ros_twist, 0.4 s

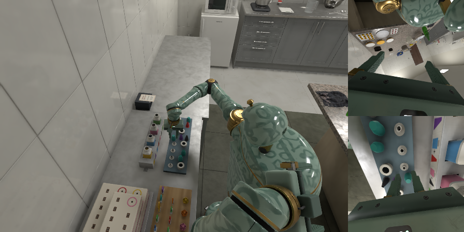R 399 -381 905, 1 3 -100, 99 -13 1, 29. L 183 264 1436, -84 -25 -48, -5 -84 54, 110. Base. Camera 483 421 1846, -8 -72 -69, -99 11 0

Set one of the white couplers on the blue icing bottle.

right_twist: {linear: {x: -0.009, y: 0.014, z: -0.013}, angular: {x: -0.06, y: 0.02, z: 0.02}}
right_gripper: {position: 0.029}
left_twist: {linear: {x: 0.000, y: 0.000, z: 0.000}, angular: {x: 0.00, y: 0.00, z: 0.00}}
left_gripper: {position: 0.110}
cmd_vel: {linear: {x: 0.000, y: 0.000}, angular: {z: 0.000}}
